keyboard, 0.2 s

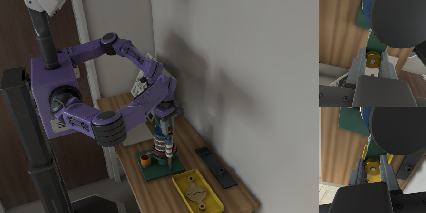R -12 730 995, 0 100 0, 68 0 73, 26. L -60 730 1144, 0 100 0, -89 0 -45, 25. Base. Camera 974, -3 52 85, 100 6 0

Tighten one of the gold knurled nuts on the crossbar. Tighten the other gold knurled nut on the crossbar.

R> e24 x10 L> e24 x9
